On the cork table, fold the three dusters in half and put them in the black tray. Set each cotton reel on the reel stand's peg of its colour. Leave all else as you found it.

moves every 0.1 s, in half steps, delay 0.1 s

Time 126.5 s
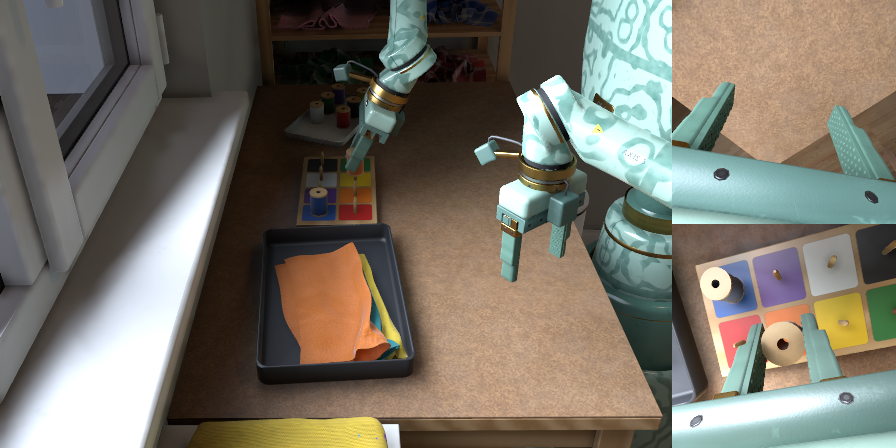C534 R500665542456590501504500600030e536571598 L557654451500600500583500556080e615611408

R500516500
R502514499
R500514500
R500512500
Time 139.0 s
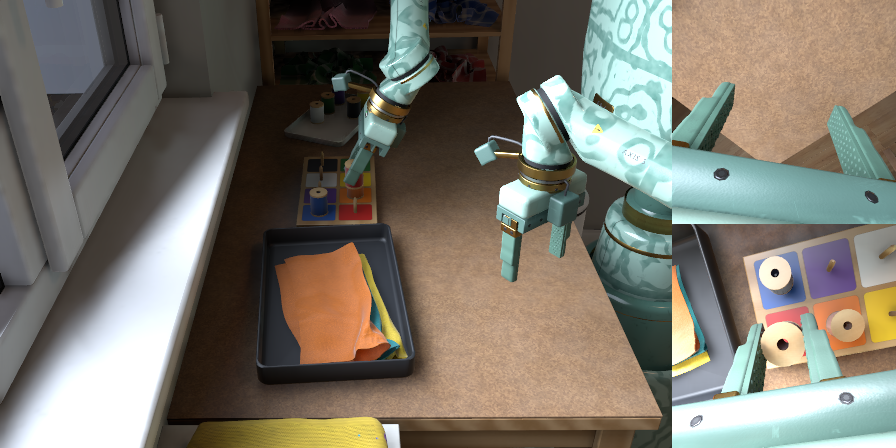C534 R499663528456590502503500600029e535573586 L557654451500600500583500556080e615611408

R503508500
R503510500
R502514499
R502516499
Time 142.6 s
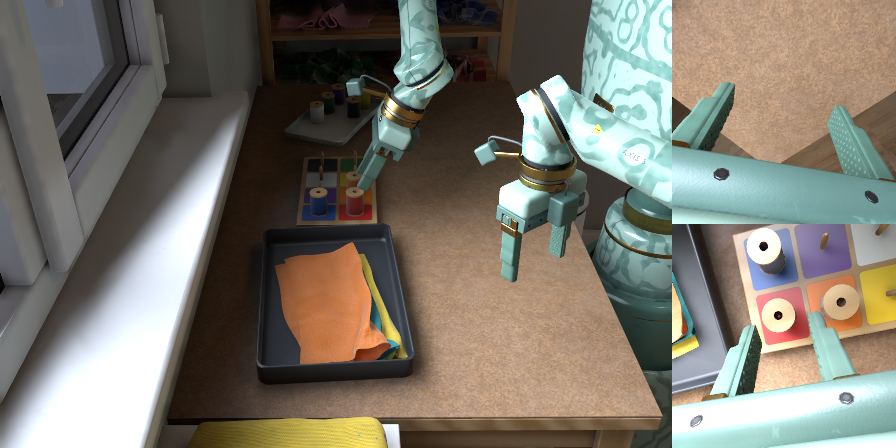C534 R506665529456590501503500600041e536574587 L557654451500600500583500556080e615611408

R496492542500514500500
R491494556500516500500
R489496570500516500500
R486496579500514500500
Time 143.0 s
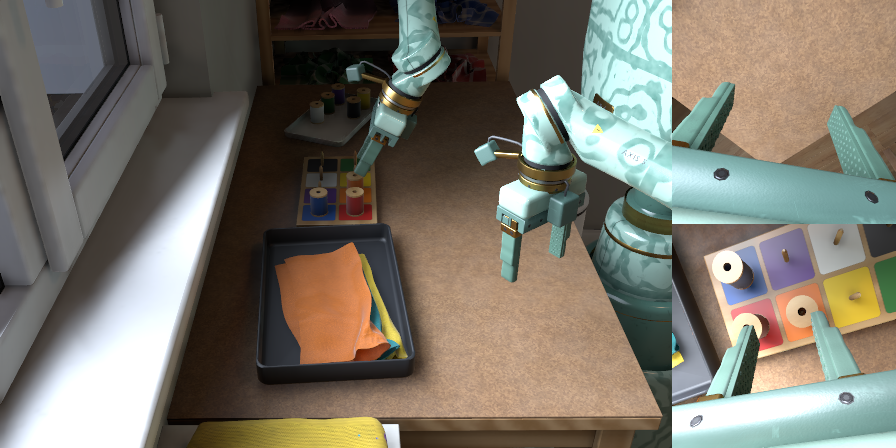C534 R505663539456590506514500599045e536572594 L557654451500600500583500556080e615611408

R484496586500514500500
R482496590502516499500
R483498592502516499500
R481498593500516500500
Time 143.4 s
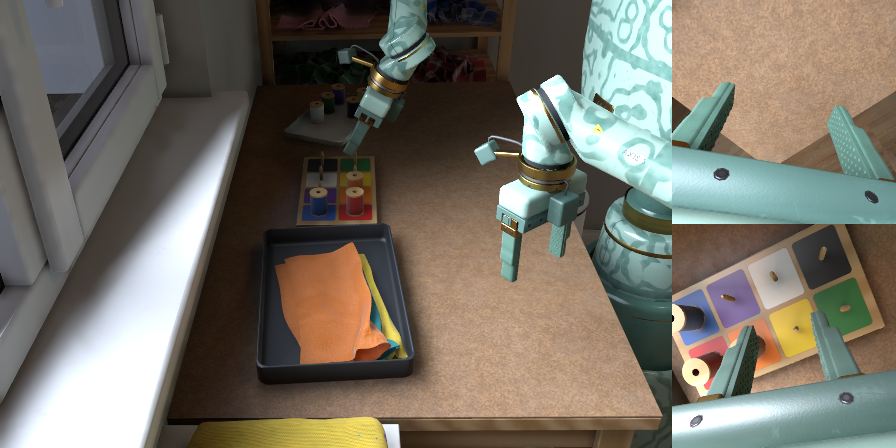C534 R501662557457590511524500597045e538569606 L557654451500600500583500556080e615611408

R482498590500516500500
R482498587500514500500
R485498585500514500500
R487500584500516500500
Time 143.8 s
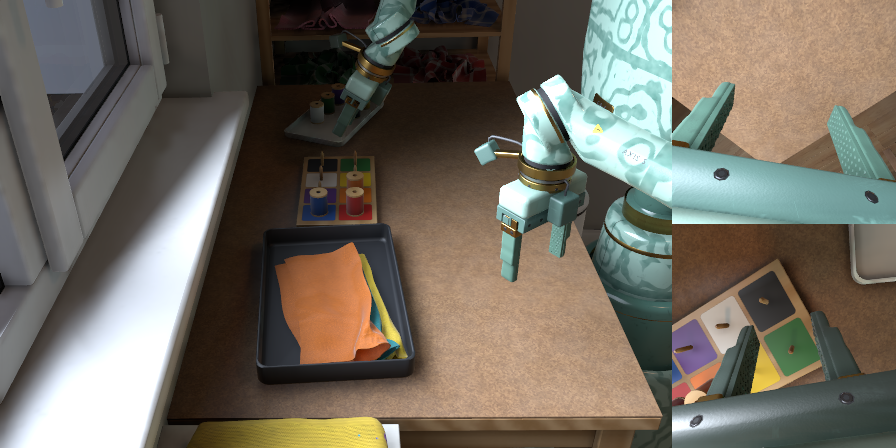C534 R497662576459590515535500594045e543568619 L557654451500600500583500556080e615611408

R485502585500516500500
R485502588500516500500
R486502589500516500500
R486502589500516500500
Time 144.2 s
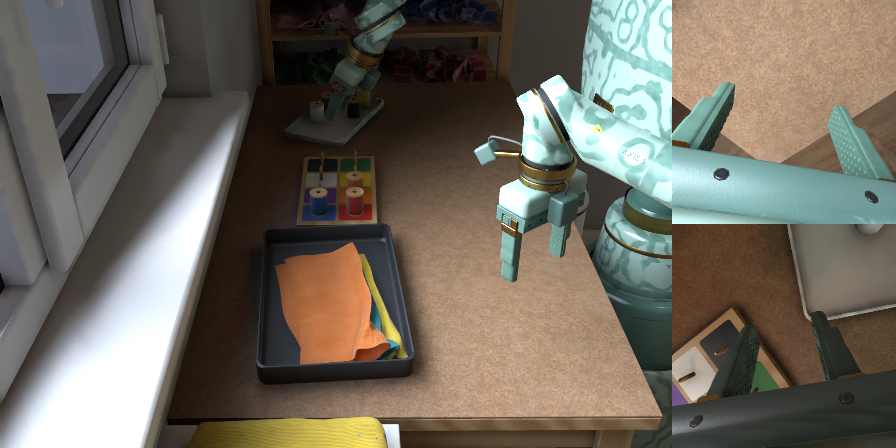C534 R493663594461590520545500589045e548567628 L557654451500600500583500556080e615611408

R486504587501516502500
R487506584501516502500
R487506577500516500500
R486506569500516500500
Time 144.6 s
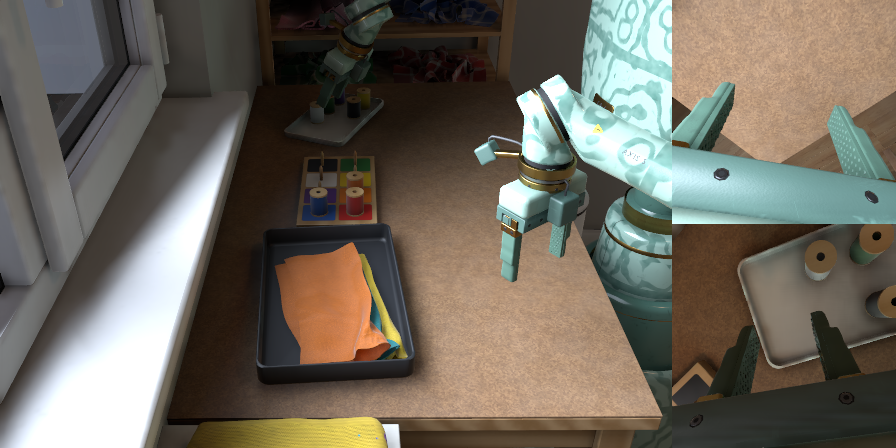C534 R490664612463590524556500583045e553568635 L557654451500600500583500556080e615611408

R487508557500514500500
R486510545500514500500
R486518532
R488530524
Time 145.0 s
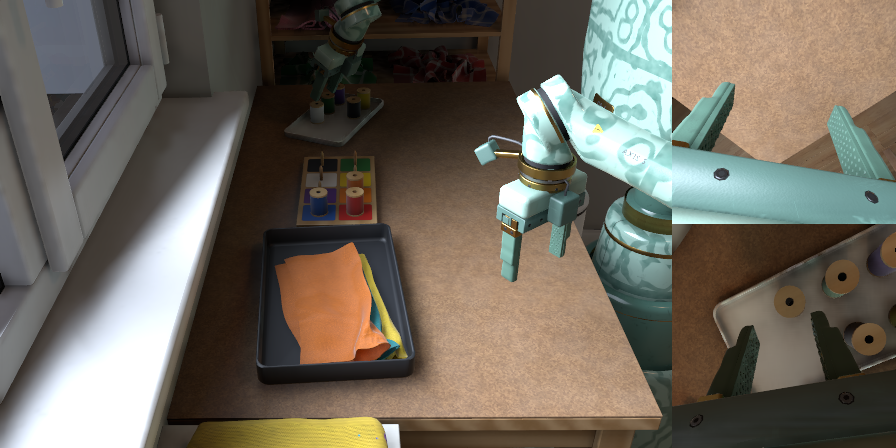C534 R487666624466590528564500577045e555570636 L557654451500600500583500556080e615611408

R489536518
R489536515
R489534513
R490528510
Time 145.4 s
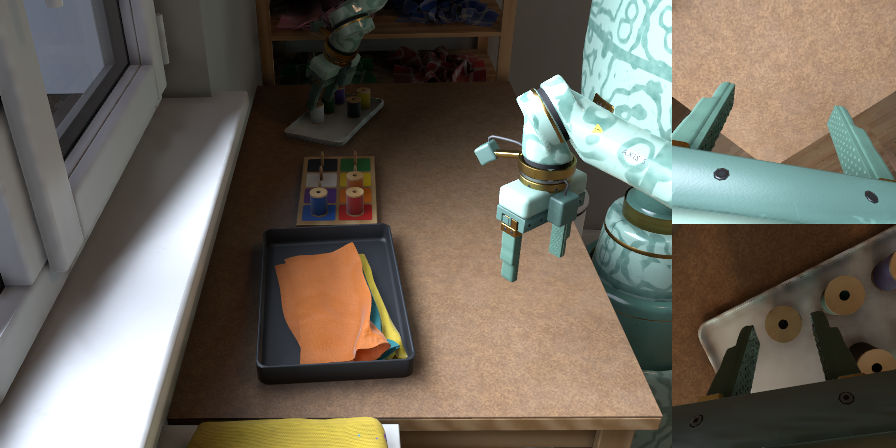C534 R485674628467590528564500577045e553574633 L557654451500600500583500556080e615611408

R490522507
R494518505
R495512504
R497508502
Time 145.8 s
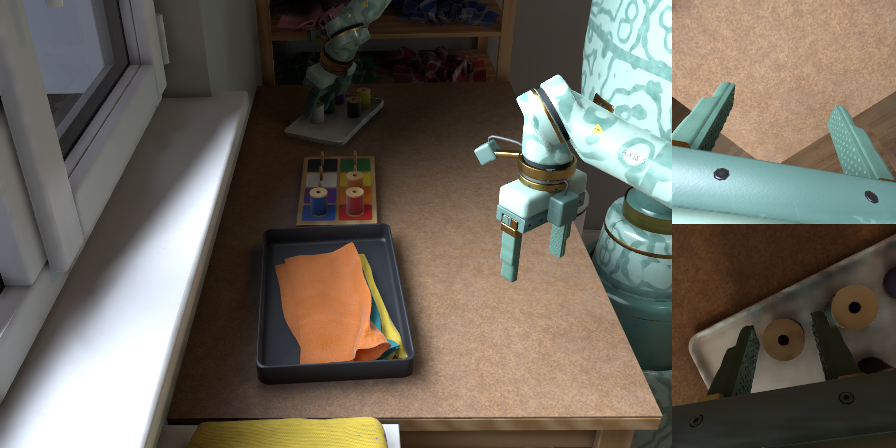C534 R483679629467590528564500577045e552579630 L557654451500600500583500556080e615611408

R498504501
hold
hold
hold
R500498500500500500495
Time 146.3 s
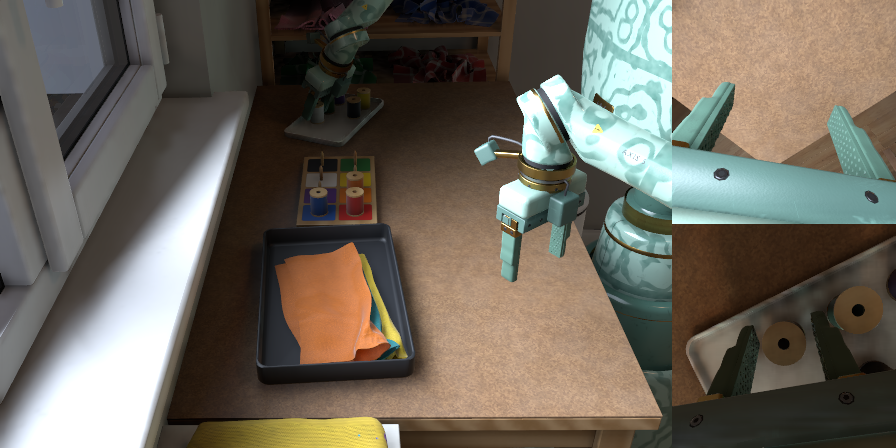C534 R482680629466590528564500577045e552580629 L557654451500600500583500556080e615611408

hold
R500500500500500500495
hold
R501500502501500502495
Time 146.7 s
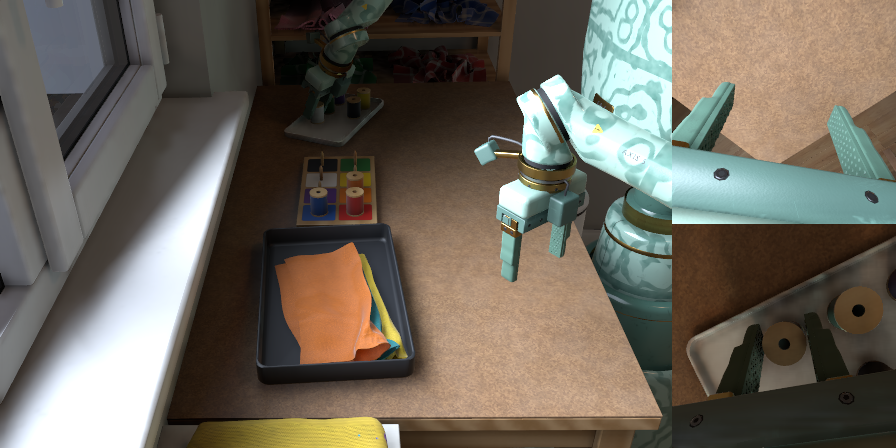C534 R482680629466590528564500577035e552580629 L557654451500600500583500556080e615611408

hold
R502498499500500500495
R502498499
R500498500500500500495
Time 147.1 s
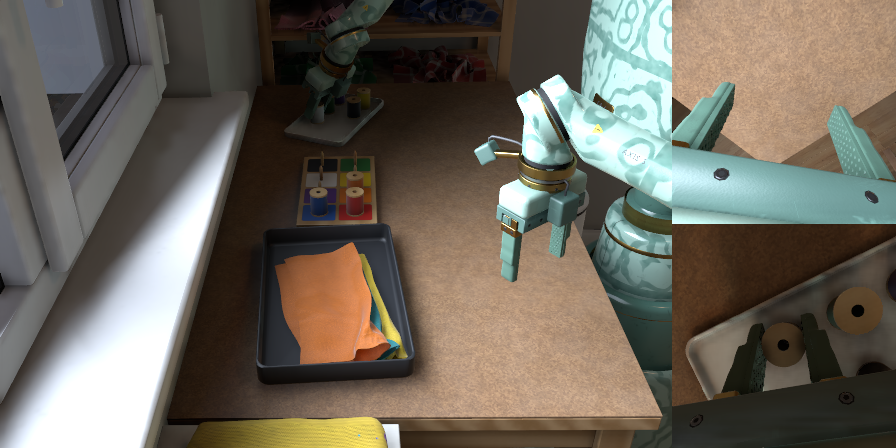C534 R482680629466590528564500577029e552580629 L557654451500600500583500556080e615611408

hold
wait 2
R500494500
R500486500
R503478500
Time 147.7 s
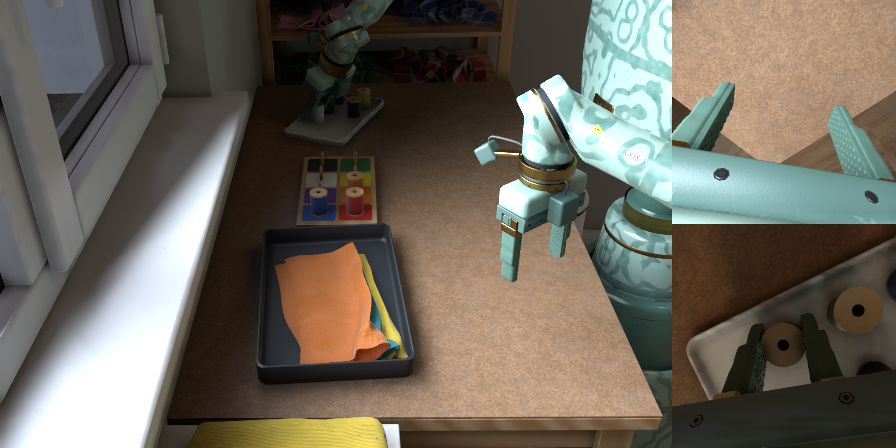C534 R482679629466590528564500577029e552580629 L557654451500600500583500556080e615611408

R502474499
R500470500
R500464500
R503458490
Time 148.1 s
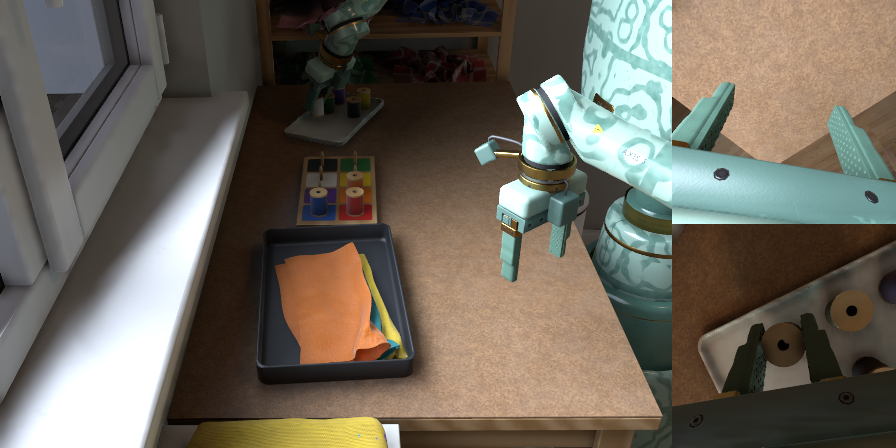C534 R482674629466590528564500577029e552576632 L557654451500600500583500556080e615611408

R503454483
R501460474500496500500
R500472466500490500500
R501480457500486500500
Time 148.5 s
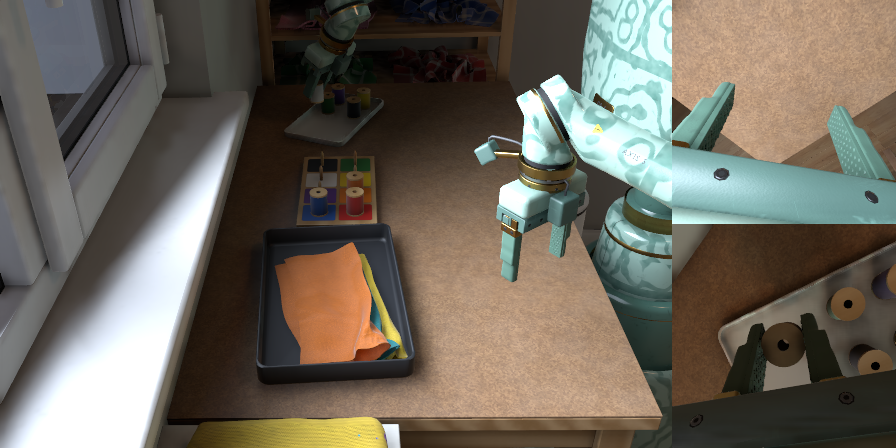C534 R483665626466590528563500578029e553571634 L558654451500600500583500556080e615611408

R501484450500484500500
R502486442500482500500
R501488437500482500500
R502490434499484498500
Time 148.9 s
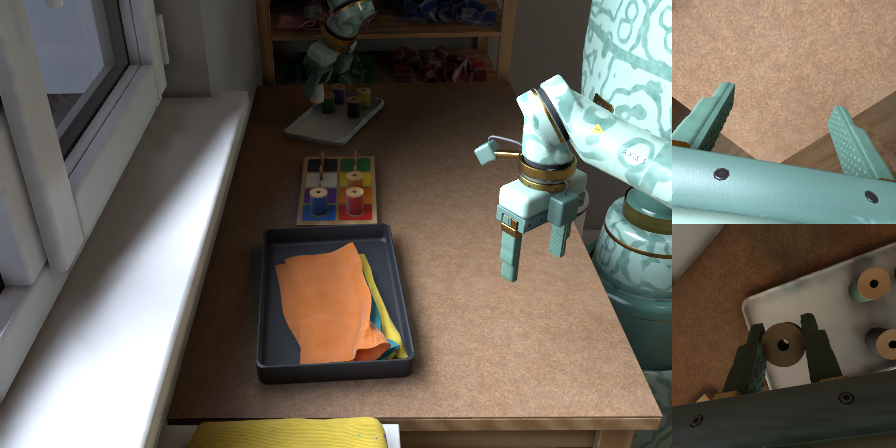C534 R483662616463590524554500584029e552568634 L557654451500600500583500556080e615611408

R501492433499484498500
R502494432500482500500
R502494432500482500500
R503496436500482500500
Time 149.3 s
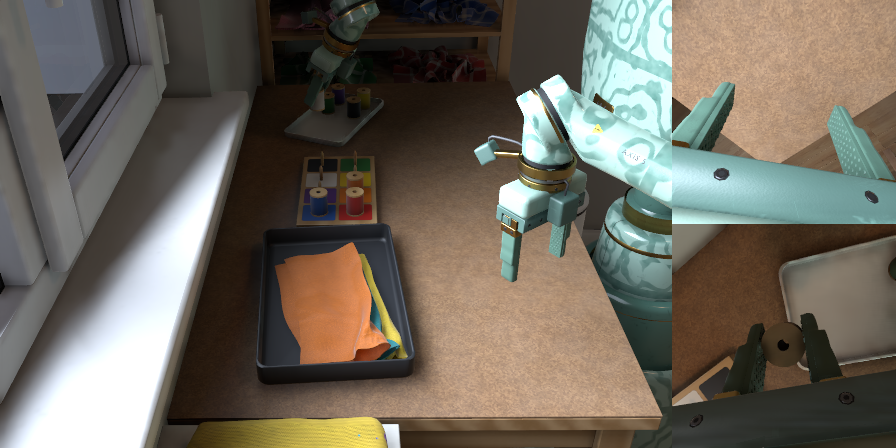C534 R483660602460590519543500590029e549568630 L557654451500600500583500556080e615611408

R502498439500484500500
R502500439500484500500
R501500440500484500500
R501502440500484500500
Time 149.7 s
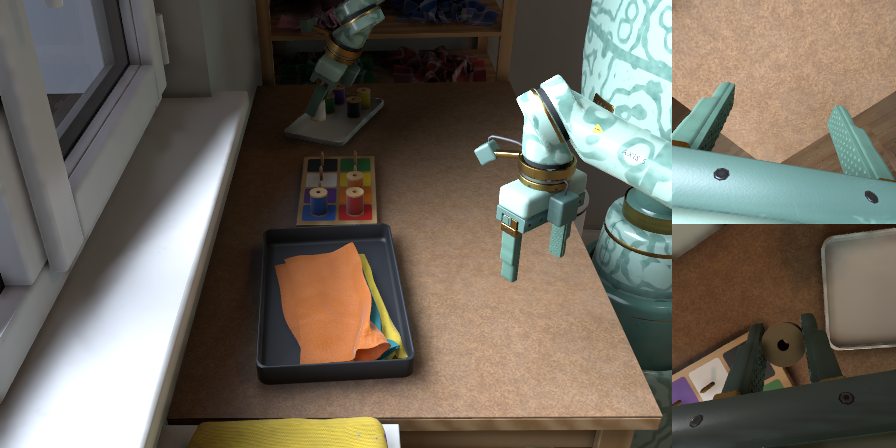C534 R483660588459590514532500595029e546568625 L557654451500600500583500556080e615611408

R504502440500484500500
R504502440500484500500
R502502442498484501500
R502504444498484501500
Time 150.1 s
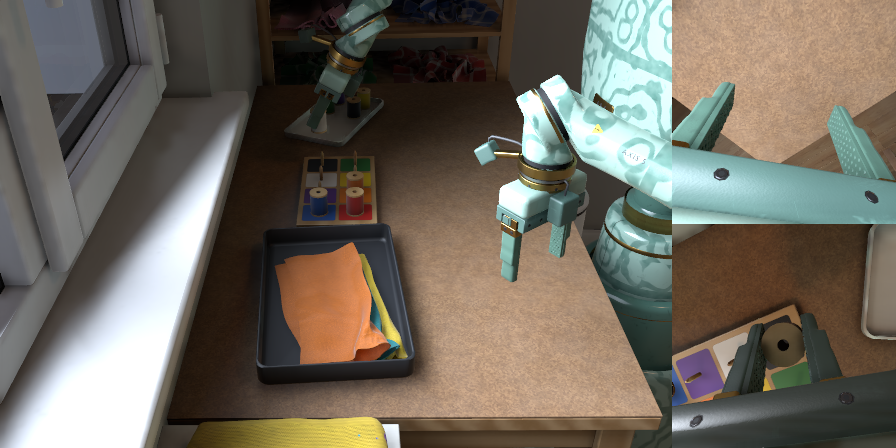C534 R484660576457590509520500598029e543568618 L557654451500600500583500556080e615611408

R502506449500486500500
R501506454500488500500
R501504460500490500500
R501504467500492500500
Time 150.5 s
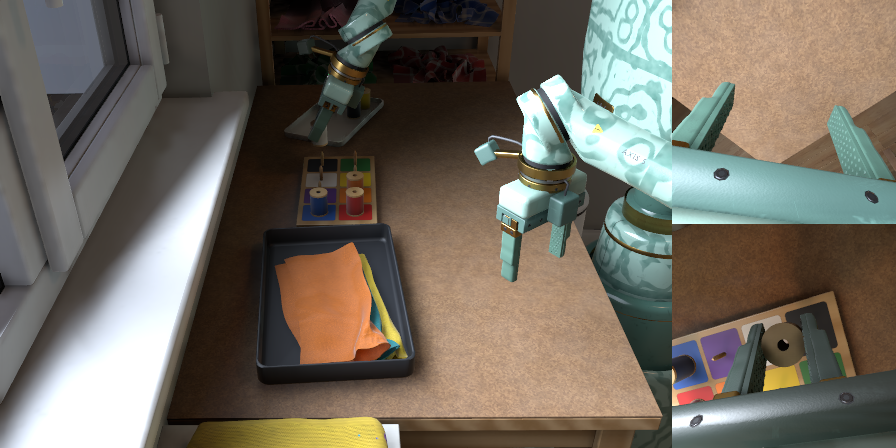C534 R484662565456590504510500600029e540570612 L557654451500600500583500556080e615611408

R503504473500492500500
R504502478500494500500
R501500484500496500500
R500500490
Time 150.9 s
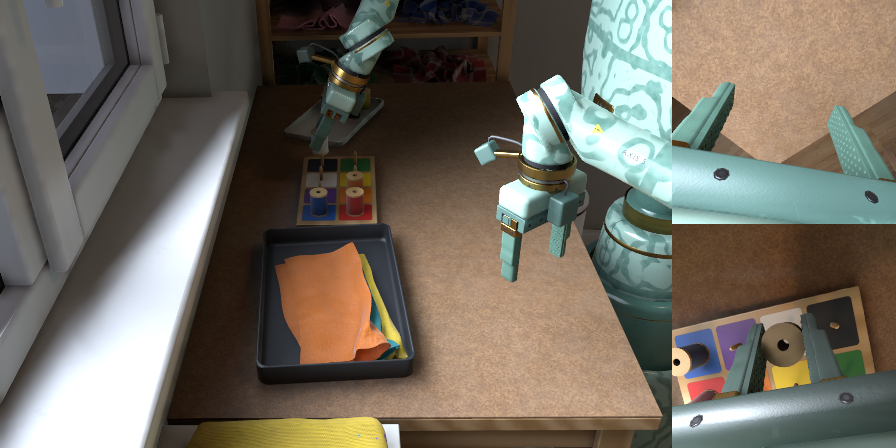C534 R484663558456590502504500600029e539571608 L557654451500600500583500556080e615611408

hold
hold
hold
R501502502
R501504502501500502500
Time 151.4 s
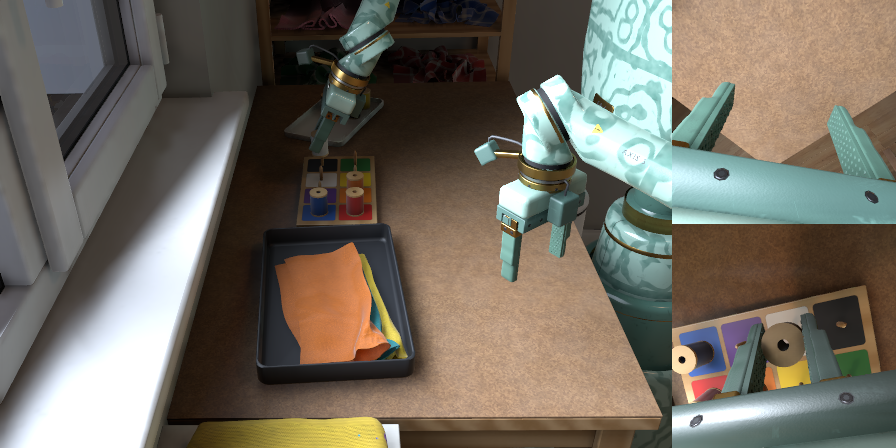C534 R484663557456590502504500600029e539571607 L557654451500600500583500556080e615611408

R502508499
R502510499501500504500
R502512499
R503514500501500504500
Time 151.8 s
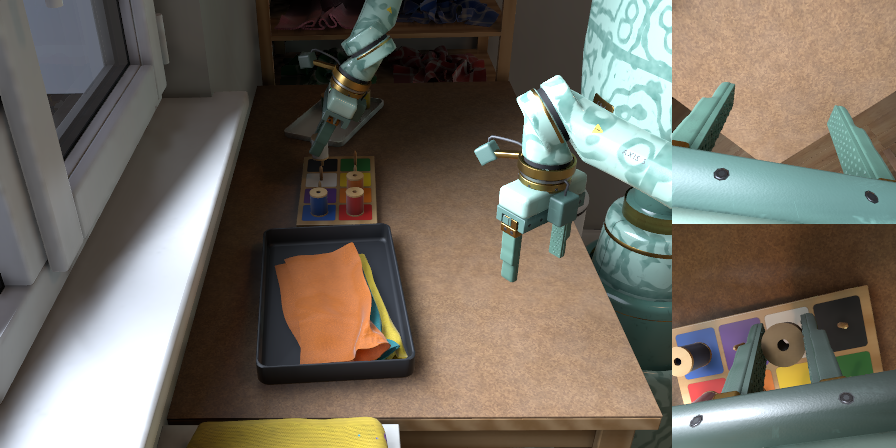C534 R484665557455589502504499600029e539572607 L557654451500600500583500556080e615611408

R500516500
R500518500
R500520500
R500518500
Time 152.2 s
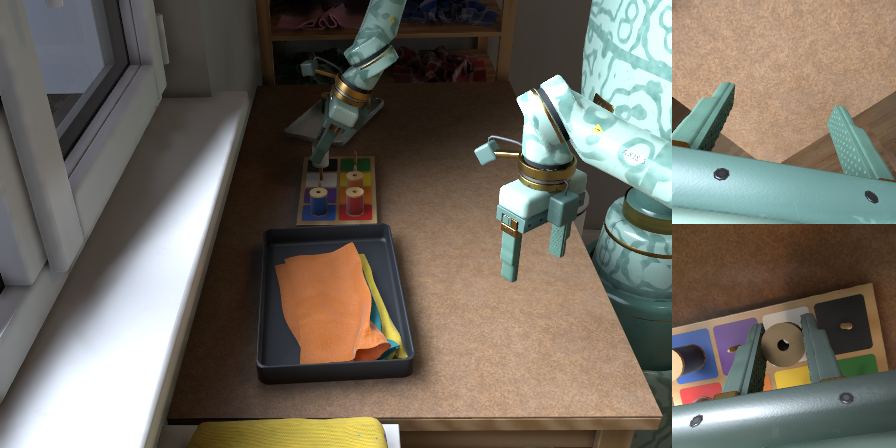C534 R484669557453588503504499600029e539575606 L557654451500600500583500556080e615611408

R502518499
R503518500
R501518502
R500516500
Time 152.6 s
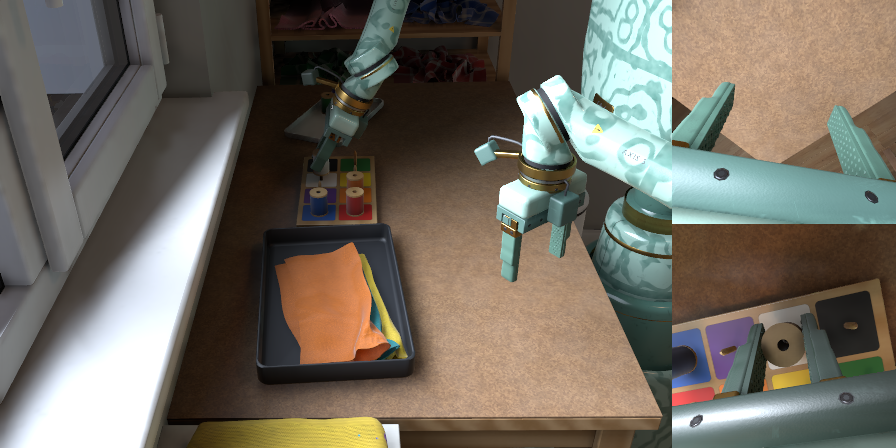C534 R485673557453588503504499600029e539578605 L557654451500600500583500556080e615611408

R500514500
R500512500
R500508500
R500506500
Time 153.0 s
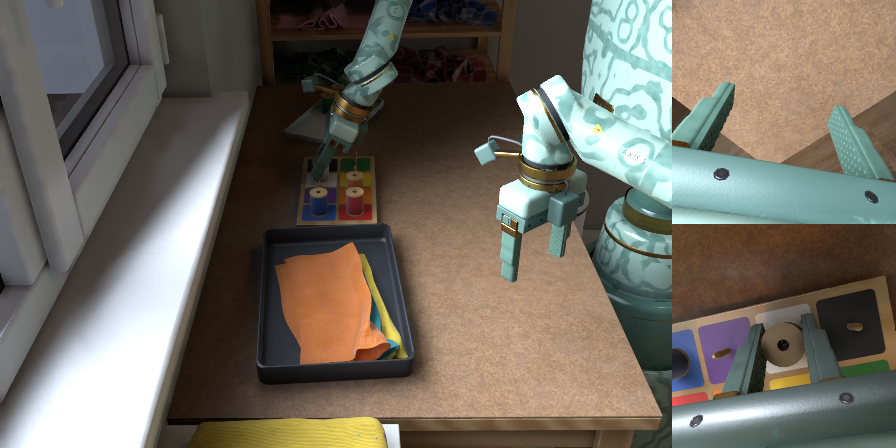C534 R484676557453588502504499600029e539580603 L557654451500600500583500556080e615611408

hold
hold
hold
R503500500500500500512
hold
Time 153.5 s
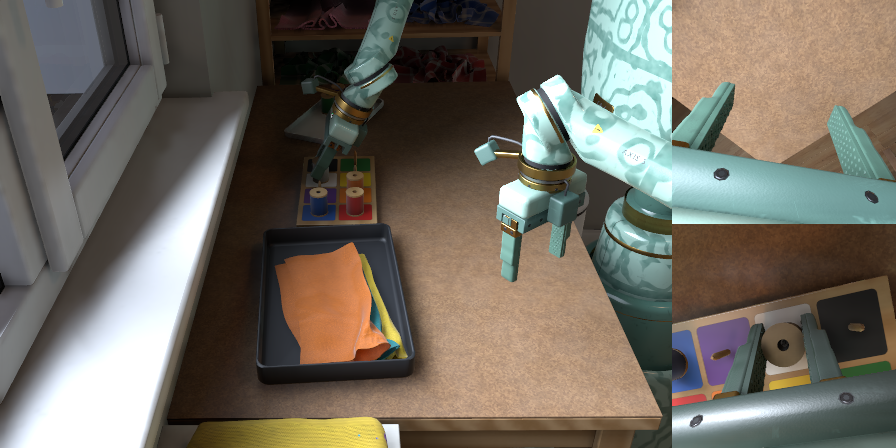C534 R484677557453588502504499600029e539581603 L557654451500600500583500556080e615611408

hold
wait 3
R503494500
R506488501
R510482500
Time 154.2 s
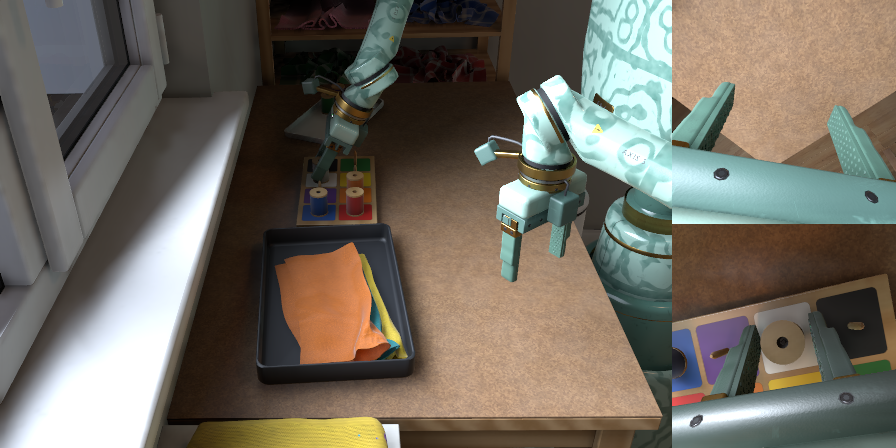C534 R485676557453588502504499600041e539581603 L557654451500600500583500556080e615611408

R512478499
R514470499
R518462501
R522456506
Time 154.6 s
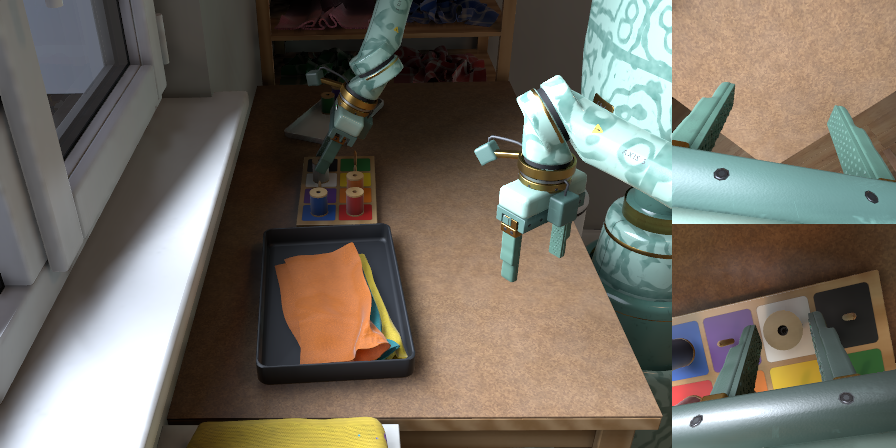C534 R487672557453588502504499600041e539577606 L557654451500600500583500556080e615611408

R522458514e502462523
R520470525499506498500
R519484536499514498504
R519494550500518497500
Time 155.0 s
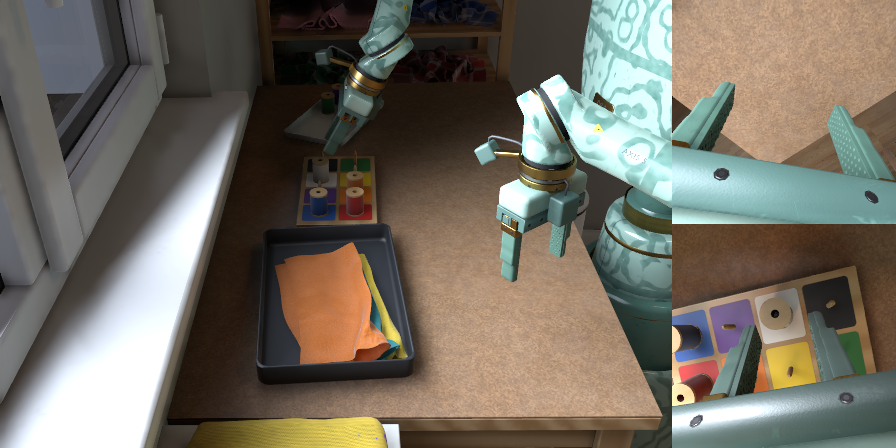C534 R491663560453588503505500600041e540570611 L557654451500600500583500556080e615611409

R517494564500520497500
R518496579499520498500
R520496585499520498500
R518498589499520498500
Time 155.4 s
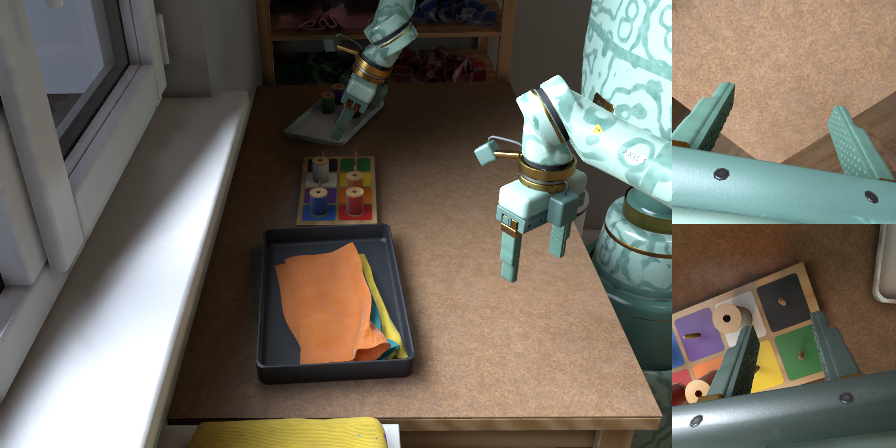C534 R495662573455589509519500598045e544568620 L557654451500600500583500556080e615611409

R518498589499520498500
R520498585499520498500
R520498582500520497500
R521502584502520499500
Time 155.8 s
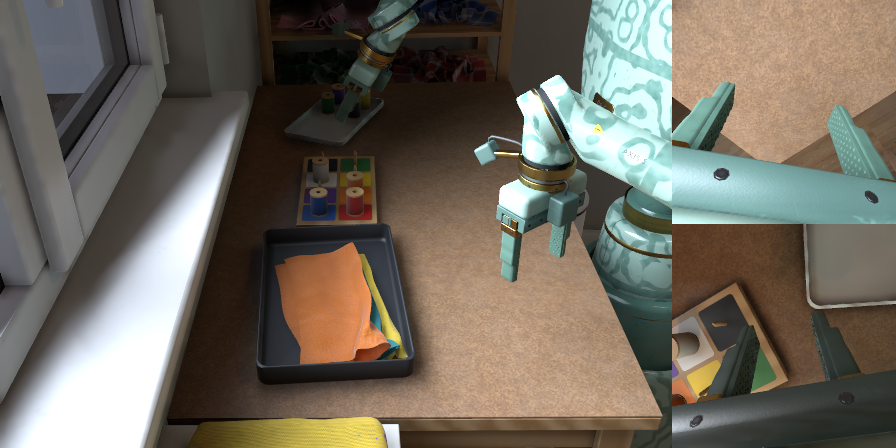C534 R499662591458590514533501594045e551567632 L557654451500600500583500556080e615611409

R521504584500520500500
R522506585500522500500
R525506586500522500500
R523508582500520500500e544508537
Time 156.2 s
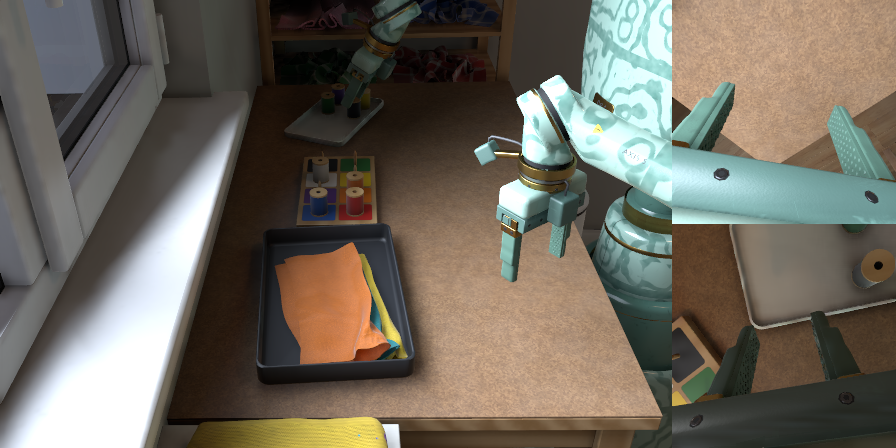C534 R503663609461590520547500588045e560567641 L557654451500600500583500556080e615611409

R520508575500520500500e540510531
R515510565500520500500
R510512552502520499500
R503520538500514500500
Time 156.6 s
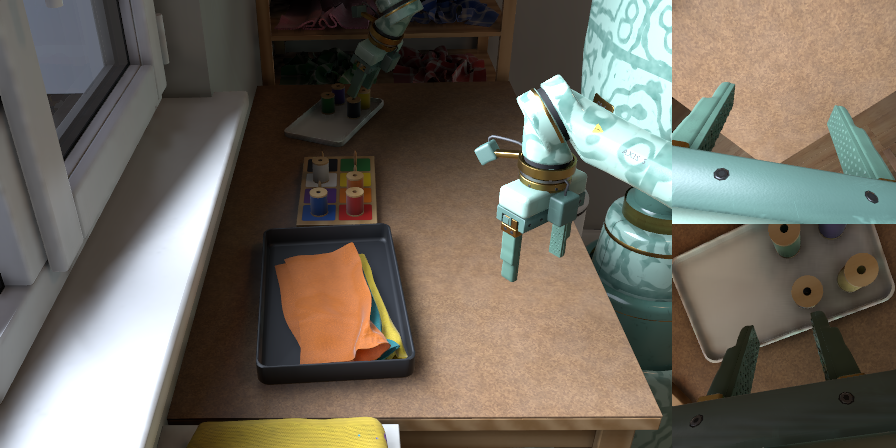C534 R507665625465590526559500581045e568568648 L558654451500600500583500556080e615611408

R494526526
R490534520
R486538515
R487536512
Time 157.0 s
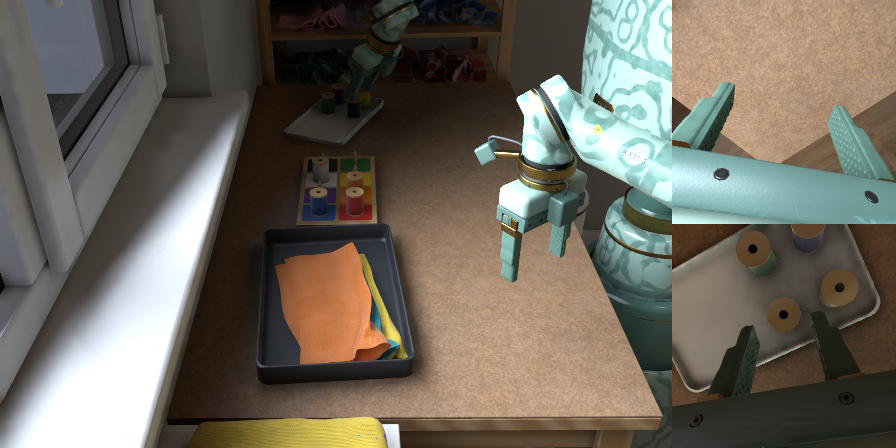C534 R506670631467590528564500577045e567570647 L557654451500600500583500556080e615611408

R488530511
R491524509
R494518505
R494514502
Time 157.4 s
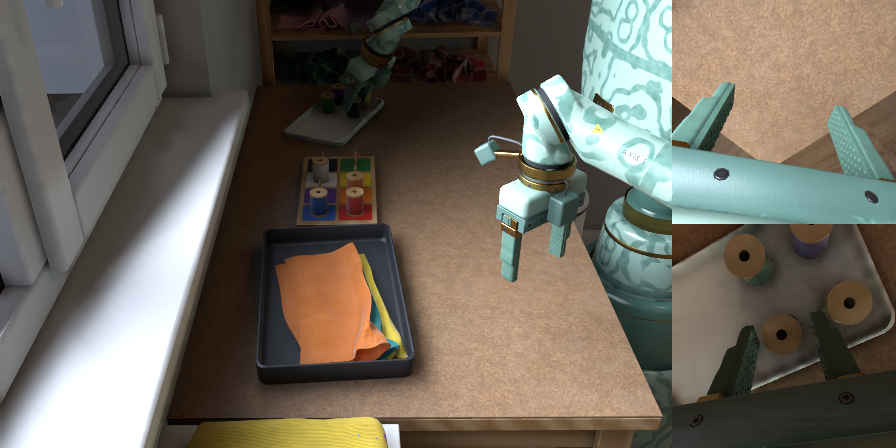C534 R504677634467590528564500577045e564574644 L557654451500600500583500556080e615611408

R495510504
hold
hold
hold
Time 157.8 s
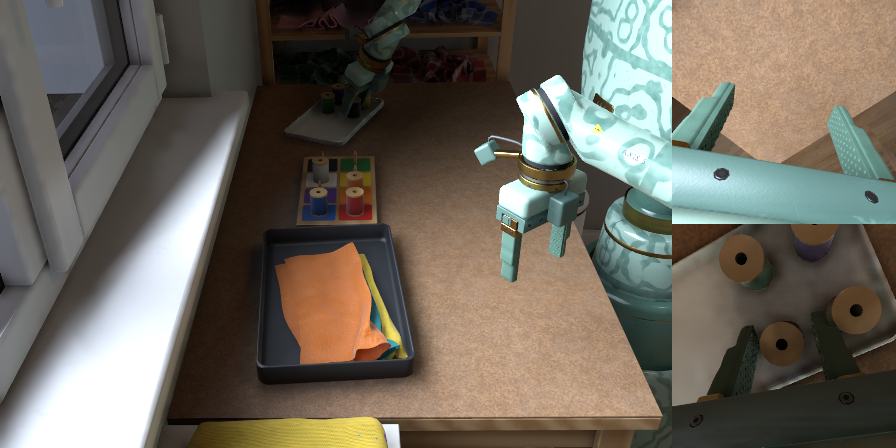C534 R503680634467590528564500577045e563576643 L557654451500600500583500556080e615611408

hold
R500500500503500500495
hold
R502498499500500500495
hold
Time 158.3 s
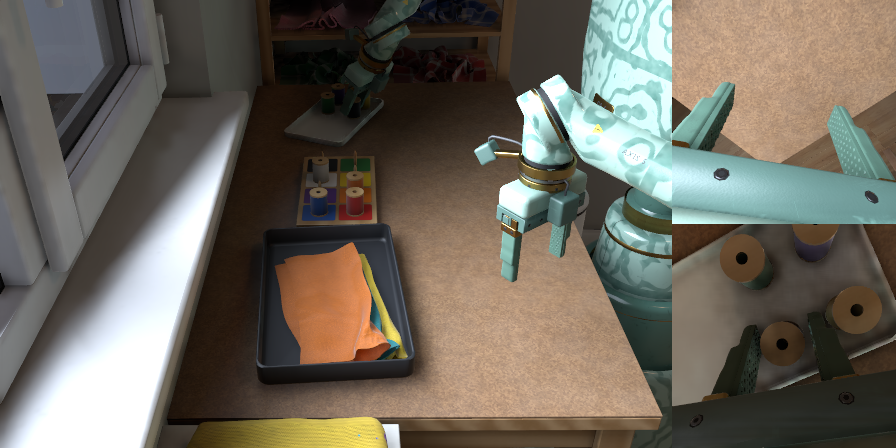C534 R503680634466590529564500577040e563576643 L557654451500600500583500556080e615611408

R500498500500500500495
hold
R500500500500500500495
hold
